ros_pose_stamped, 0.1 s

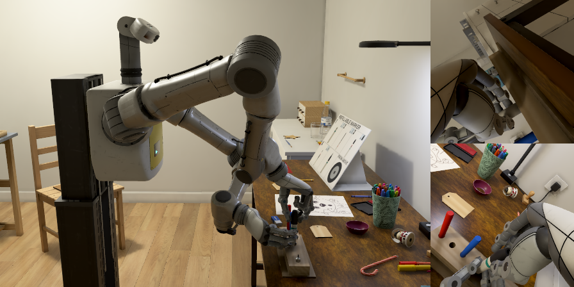R 548 -134 123, -1 0 -100, 98 18 -1, 12, tips 16 32 134, 26 59 135, 7 62 135, -11 46 60. L 539 -141 58, 98 8 -20, -7 99 9, 11, tips 16 -32 134, 26 -60 135, 6 -59 135, -12 -58 131. Base. Camera 367 -1306 622, -4 97 -23, 100 4 -1
right_pose: {position: {x: 0.5479, y: -0.1344, z: 0.1229}, orientation: {x: -0.640, y: -0.769, z: 0.001, w: 0.003}}
right_gripper: {position: 0.0121}
right_thumb: {thumb_x: 0.0156, thumb_y: 0.0325, thumb_z: 0.1342}
right_index: {index_x: 0.0261, index_y: 0.0593, index_z: 0.1351}
right_middle: {middle_x: 0.0068, middle_y: 0.0622, middle_z: 0.1354}
right_ring: {ring_x: -0.0109, ring_y: 0.0463, ring_z: 0.0601}
left_pose: {position: {x: 0.5393, y: -0.1408, z: 0.0577}, orientation: {x: 0.004, y: 0.775, z: 0.058, w: 0.629}}
left_gripper: {position: 0.0114}
left_thumb: {thumb_x: 0.0155, thumb_y: -0.0321, thumb_z: 0.1342}
left_index: {index_x: 0.0263, index_y: -0.0600, index_z: 0.1349}
left_middle: {middle_x: 0.0062, middle_y: -0.0593, middle_z: 0.1350}
left_ring: {ring_x: -0.0115, ring_y: -0.0578, ring_z: 0.1307}
base: {forward: 0.0000, left: 0.0000, turn_left: 0.000}

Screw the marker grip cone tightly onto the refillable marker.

right_pose: {position: {x: 0.5468, y: -0.1332, z: 0.1225}, orientation: {x: -0.703, y: -0.712, z: 0.002, w: 0.000}}
right_gripper: {position: 0.0004}
right_thumb: {thumb_x: 0.0156, thumb_y: 0.0467, thumb_z: 0.1302}
right_index: {index_x: 0.0247, index_y: 0.0536, index_z: 0.1331}
right_middle: {middle_x: 0.0066, middle_y: 0.0532, middle_z: 0.1307}
right_ring: {ring_x: -0.0108, ring_y: 0.0455, ring_z: 0.0607}
left_pose: {position: {x: 0.5395, y: -0.1408, z: 0.0574}, orientation: {x: 0.004, y: 0.775, z: 0.059, w: 0.629}}
left_gripper: {position: 0.0000}
left_thumb: {thumb_x: 0.0140, thumb_y: -0.0719, thumb_z: 0.1162}
left_index: {index_x: 0.0213, index_y: -0.0406, index_z: 0.1259}
left_middle: {middle_x: 0.0060, middle_y: -0.0507, middle_z: 0.1310}
left_ring: {ring_x: -0.0110, ring_y: -0.0512, ring_z: 0.1282}
base: {forward: 0.0000, left: -0.0001, turn_left: 0.000}
